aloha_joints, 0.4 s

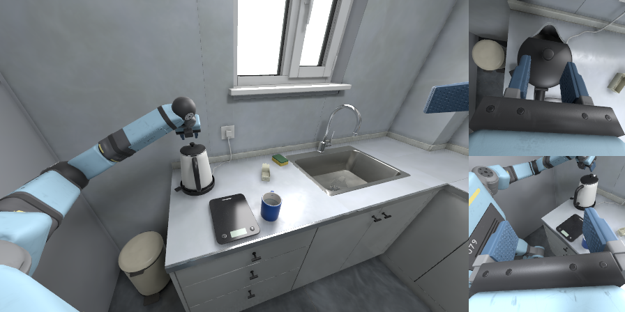R joints 59 28 -21 118 -66 73 -18, 452 -116 517, -15 97 -18, 99 16 3, 94. L joints 54 62 -36 109 -140 104 69, 609 518 301, 45 44 -78, 70 -71 1, 44. Torso joints 269. Camera 147 43 563, 76 41 -51, 48 -88 0
[0.939, 1.078, -0.636, 1.907, -2.435, 1.810, 1.206, 0.47, 1.036, 0.491, -0.358, 2.059, -1.144, 1.266, -0.312, 1.00, 0.269]

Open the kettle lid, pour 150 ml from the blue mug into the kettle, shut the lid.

[0.982, 1.083, -0.710, 1.881, -2.418, 1.803, 1.247, 0.44, 1.035, 0.491, -0.358, 2.059, -1.144, 1.266, -0.312, 1.00, 0.269]
